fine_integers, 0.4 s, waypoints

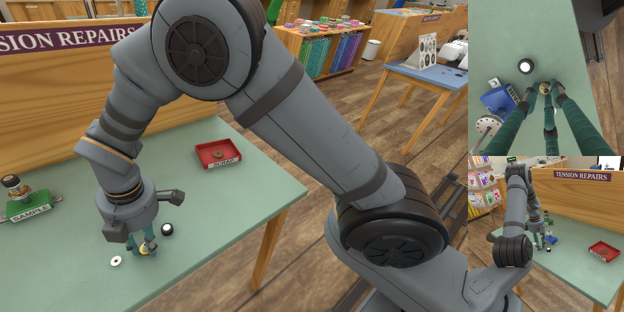R 518 271 877, 0 0 -100, -93 -36 0, 30. Base. Camera 200 292 1400, 58 -49 -65, -59 -80 7
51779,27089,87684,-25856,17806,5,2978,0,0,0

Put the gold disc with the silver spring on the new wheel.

55923,27260,95793,-25858,17804,3,2376,1,2,0
